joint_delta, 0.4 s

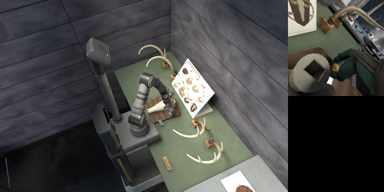R joints -42 39 -11 117 -30 51 149, 366 84 37, 1 1 -100, -2 -100 -1, 20, tips 12 21 104, 21 51 104, 5 57 105. Torso joints 590. Base. Camera -72 -711 1460, 17 59 -79, 92 -39 -9

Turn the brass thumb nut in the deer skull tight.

R500499500500502501501506t500497500i500503500m500503500 B500500500
